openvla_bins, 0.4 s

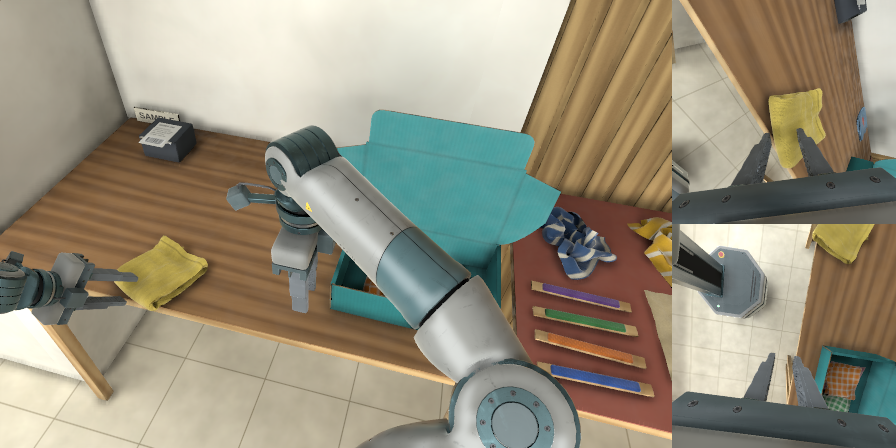R -50 110 709, -4 71 70, 24 -68 70, 33. L -458 141 967, 38 14 92, 45 -89 -5, 47. Base. Camera 840, 3 -71 -70

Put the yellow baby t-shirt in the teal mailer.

128 128 128 128 128 128 66 130 132 137 128 128 128 69 128 128 128
